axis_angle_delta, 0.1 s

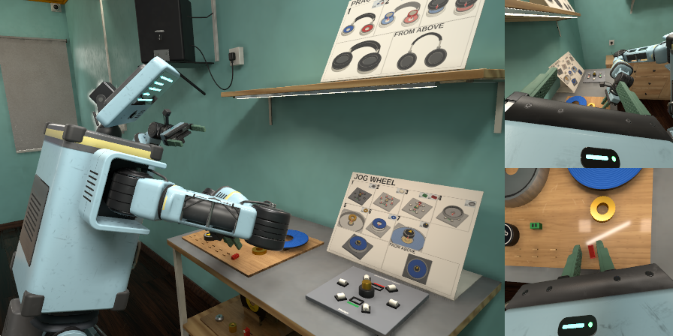R 406 -142 58, 52 12 -85, 22 -98 0, 28. L 409 103 418, 19 -98 -7, -92 -15 -36, 110. Base. Camera -220 -1069 538, 60 78 -19, 78 -62 -5

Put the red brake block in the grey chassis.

right position: 0.0 0.0 -0.2
left rotation: 0.16 -0.97 0.19 0.1
base: 0.0 0.0 0.0
